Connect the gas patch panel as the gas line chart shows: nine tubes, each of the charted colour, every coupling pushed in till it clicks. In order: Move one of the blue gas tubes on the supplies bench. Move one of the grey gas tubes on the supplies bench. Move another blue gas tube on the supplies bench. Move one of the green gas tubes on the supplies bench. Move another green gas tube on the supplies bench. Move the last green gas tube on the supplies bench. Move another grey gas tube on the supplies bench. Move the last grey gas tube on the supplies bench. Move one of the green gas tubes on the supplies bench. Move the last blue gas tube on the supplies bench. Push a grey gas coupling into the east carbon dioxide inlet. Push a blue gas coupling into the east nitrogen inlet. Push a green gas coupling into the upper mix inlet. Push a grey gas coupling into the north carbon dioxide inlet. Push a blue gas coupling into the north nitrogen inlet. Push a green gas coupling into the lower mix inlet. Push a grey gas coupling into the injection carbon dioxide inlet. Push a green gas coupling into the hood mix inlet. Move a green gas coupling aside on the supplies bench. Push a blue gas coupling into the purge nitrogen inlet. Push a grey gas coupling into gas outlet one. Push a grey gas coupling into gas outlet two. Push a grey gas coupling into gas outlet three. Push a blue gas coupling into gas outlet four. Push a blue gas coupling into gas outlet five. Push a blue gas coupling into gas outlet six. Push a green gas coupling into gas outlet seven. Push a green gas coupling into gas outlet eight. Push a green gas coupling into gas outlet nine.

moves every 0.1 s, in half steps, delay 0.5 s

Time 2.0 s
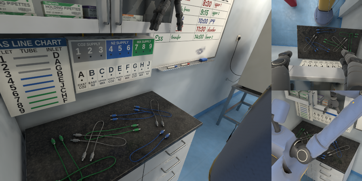C528 R539509437501600500419500442153t500408677i515590678m485590678e648401431

R499498496
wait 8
Rt500501500i500499500m500499500
R501496494t500509500i500491500m500491500
R502496491t500512500i500488500m500488500
Rt500511499i500489499m500489499
R501498494t500508499i500490499m500490499
Rt500506500i500489500m500489500
Rt500506500i500488500m500488500
Rt500506500i500488500m500488500
Rt500507500i500488500m500488500
R499496494t500508500i500488500m500488500
R498494492t500509500i500488500m500488500
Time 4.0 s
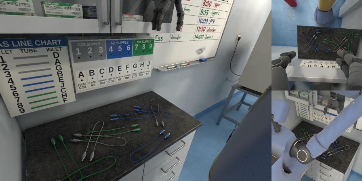C528 R539509436500600500419500442128t500423676i515573678m485573678e648401431

Rt500509500i500488497m500488497
Rt500509500i500488492m500488492
R499498494t500509500i500487486m500487486
Rt500510500i500488486m500488486
Rt500510496i500489490m500489490
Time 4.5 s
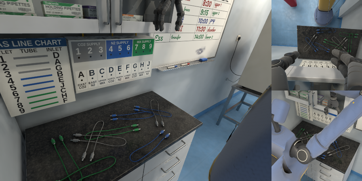C528 R539509436501600500419500442099t500434677i515555678m485555678e648401431

Rt500512490i500490495m500490495
Rt500512486i500491499m500491499
Rt500513486i500488500m500488500
Rt500510491i500495500m500495500
Rt500507496i500495500m500495500 B494502506
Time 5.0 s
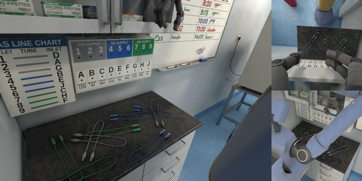C528 R539509436501600500419500442063t500449677i515534663m485534663e648401431

Rt500505499i500497500m500497500 B481506518
R500496490502500500500t500505500 B467510532
Rt500508500 B455513544
B447515552
Rt500506500 B442516557
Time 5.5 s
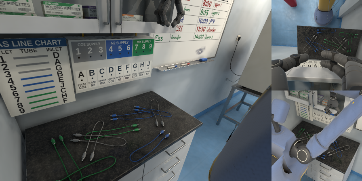C528 R539509436501600500419500442030t500468659i515521660m485521660e648401430

Rt500501500 B440517558
Rt500502499i500497499m500497499 B444516554
Rt500502500i500499500m500499500 B452514546
Rt500503499i500498499m500498499 B463511536
Rt500502500i500501500m500501500 B477507523
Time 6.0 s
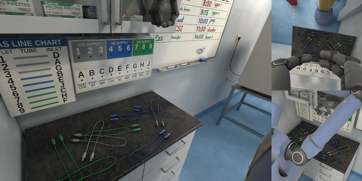C528 R526508404501600500428501431019t500477659i515518660m485518660e633400413

R496500501
Rt500500501
hold
hold
hold
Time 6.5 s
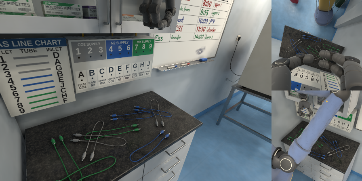C528 R517508368501600501440501420013t500481658i515516660m485516660e621401396

hold
hold
hold
hold
R500500498
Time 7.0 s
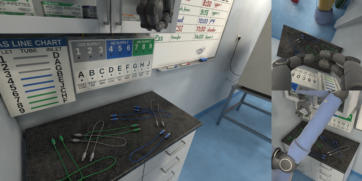C528 R515509367501600500441500419014t500481659i515517660m485517660e621400395

R501504496e501510504
R503514493e501520504
R501526494e500534502
R501536496e500544502
R499546496e499550506
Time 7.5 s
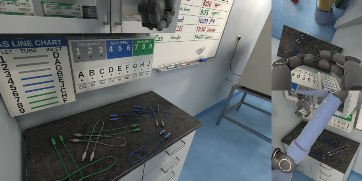C528 R516509367501600500441501419014t500481659i515517660m485517660e621401395

R499552496e498552509
R501550496e498552509
R501544496e501550506
R501538496e501548504
R501540496e501548504
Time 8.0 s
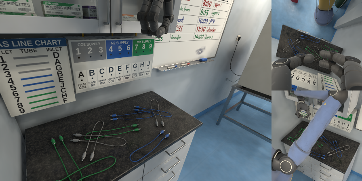C528 R516516366501600500441501419014t500481659i515517660m485517660e621409396

R501542496e501548504
R499544496e499548504
R499540496e501546504
R501540496e501546504
R501536496e503546504
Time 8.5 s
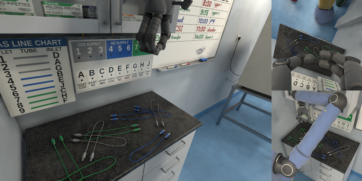C528 R516528366501600500441501419014t500481659i515517660m485517660e621421396

R501538496e501546504
R501538496e501546504
R501542496e499546504
R499538496e500544502
R499538496e500546502
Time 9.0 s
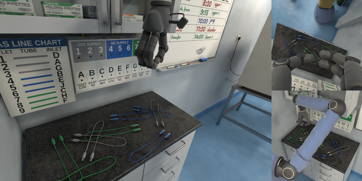C528 R516540366501600500441501419014t500481659i515517660m485517660e621432396

R499540496e501548504
R501540496e501548504
R502532498e502544500
R502522498e504534499
R501510496e502520500
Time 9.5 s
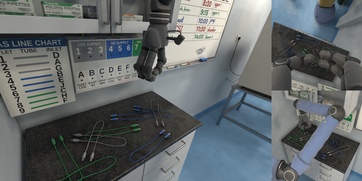C528 R516551366501600500441501419014t500481659i515517660m485517660e621443396

hold
hold
hold
hold
R509494506505506505500
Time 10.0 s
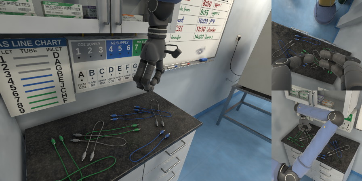C528 R516560366501600500441501419014t500481659i515517660m485517660e622452395

R521490520510512510500
R534488548516520517500
R542490573519526523500e587518525
R544494585521528524500e588520523
R540494584525528521500e575518517
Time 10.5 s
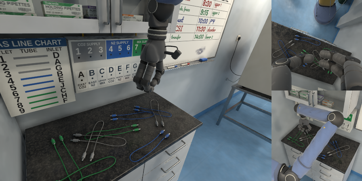C528 R516560367500600501439501420014t500481659i515517660m485517660e623452395

R530494567522524516500e553516511
R519494545517518511500e535512509
R510496520e520506506
hold
hold
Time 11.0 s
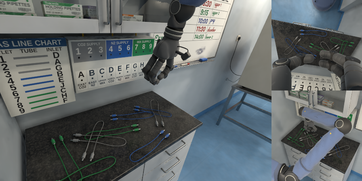C528 R526558386483597519424500436014t500481659i515517660m485517660e643455401

R501498496502500502500
hold
hold
R514510491497488496500
R528524488494474493500
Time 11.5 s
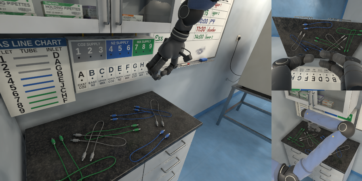C528 R528557393480594527419500442014t500481659i515517660m485517660e647456401

R546548495492456491500
R552570506490444490500e565574550
R550592526489436486500e556582552
R538604547490436484500e533582550
R522610567492440483500e510576549
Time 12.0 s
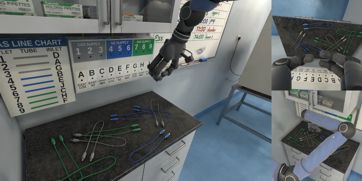C528 R531560392480595524424500435014t500481659i515517660m485517660e651459404

R512606577495446487500e494560538
R503600585498454488500
R498594588500460490500
R492592591502462489500e450534527
R487588595502466491500e439526521
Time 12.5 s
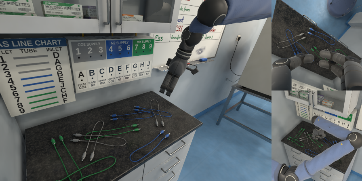C528 R542584401484599505469500405014t500481659i515517660m485517660e660478416

R481586598505468493500
R477582599505470493500
R475574589505474493500e439558529
R477562578505478495500e457584537
R486546560505484497500e476582533
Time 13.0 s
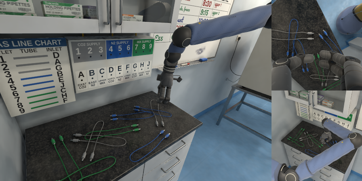C528 R540610425494600498506498400014t500481659i515517660m485517660e649487423

R490528541504490499500e484560522
R493512518e490536512
hold
hold
hold
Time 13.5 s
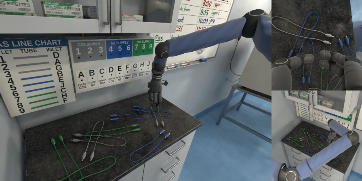C528 R535629447500600499528499404014t500481659i515517660m485517660e636502430

hold
hold
R500496498
hold
R500494498
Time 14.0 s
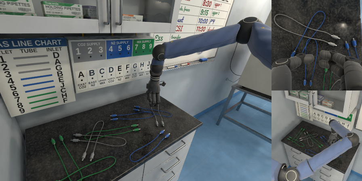C528 R534631450500600500530500405014t500481659i515517660m485517660e635506431

R500496498
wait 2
R501518496500496500500e496528509
R501542494500494500500e499552516
R503570493502492500500
R503584493502490500500
R503588493500490500500e489568517
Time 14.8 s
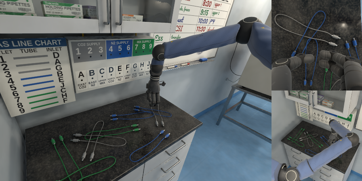C528 R534631450500600500530500405014t500481659i515517660m485517660e635506431

R501580494e498584519
R502564498500496502500e508580517
R502546498e502552510
R502528498e497530505
R501516496
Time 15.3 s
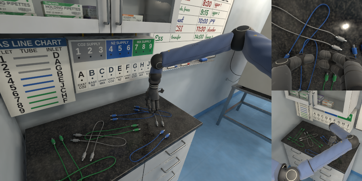C528 R534649449501600500537500407014t500481659i515517660m485517660e632519435

R499506496
hold
hold
R502502498i500501501
Rt500504501i500497501m500497501
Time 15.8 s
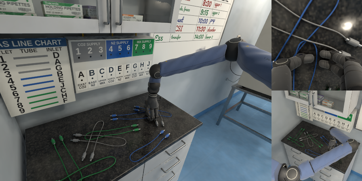C528 R534661449500600500539500408014t500481658i515517660m485517660e633530437

Ri500496501m500496501
Rt500504500m500496500
Rt500504500i500495500m500495500
Ri500495500m500495500
Rt500503500
Rt500503500i500496500m500496500
Rt500503501i500496501m500496501
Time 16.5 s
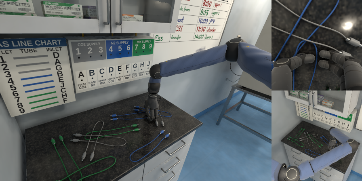C528 R534661449500600500539500408008t500484659i515515660m485515660e633530437

Rt500503501
Rt500504501i500496501m500496501
R502502498t500504500i500495500m500495500
Rt500505500
Rt500503498i500497498m500497498
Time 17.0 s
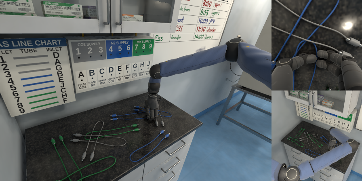C528 R534661449500600500539500408000t500489658i515508659m485508660e633530437

Rt500510493i500491495m500491495
Rt500516488i500486491m500486491
Rt500519486i500485490m500484490
Rm500485490
R501500496t500518487
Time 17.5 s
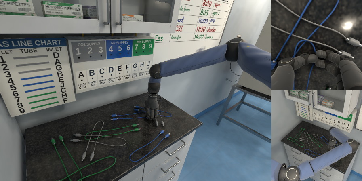C528 R534661449500600500539500408000t500491660i515506661m485505661e633530437

R501494496
R501482496
R500464498498502502500
R494440499498504509500
R490420500495508517500m500485490
